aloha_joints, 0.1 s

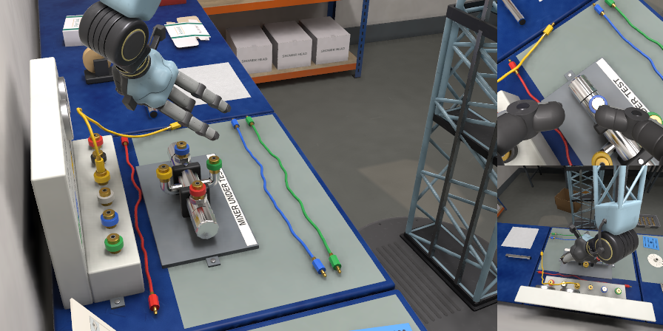R joints 0 72 5 76 -36 65 -104, 727 -84 987, -37 -47 -80, -69 71 -10, 28, tips 0 -27 158, 30 124 157, 0 24 160, -30 123 158. Torso joints 817. Base. Camera 998 957 1574, -33 -75 -57, -91 40 0
[-0.002, 1.253, 0.095, 1.324, -0.629, 1.129, -1.816, 0.18, 0.000, -0.027, 0.158, 0.030, 0.124, 0.157, 0.000, 0.024, 0.160, -0.030, 0.123, 0.158, 0.817, 0.000, 0.000, 0.000]

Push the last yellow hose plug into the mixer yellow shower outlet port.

[0.046, 1.218, 0.087, 1.378, -0.562, 1.045, -1.683, 0.19, 0.000, -0.026, 0.158, 0.030, 0.124, 0.157, 0.000, 0.025, 0.160, -0.030, 0.125, 0.157, 0.817, 0.000, 0.000, 0.000]
